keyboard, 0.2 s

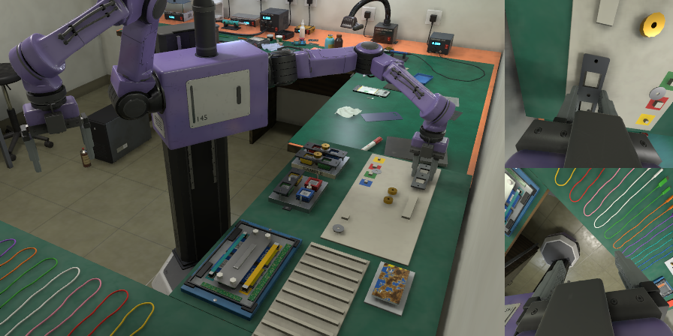R -394 473 804, 0 100 0, -88 0 -47, 94. L 508 738 1145, 0 100 0, -88 0 47, 40. Base. Camera 1563, 0 53 85, 100 1 0

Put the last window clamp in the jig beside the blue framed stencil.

L> a19 r21 s4 x8
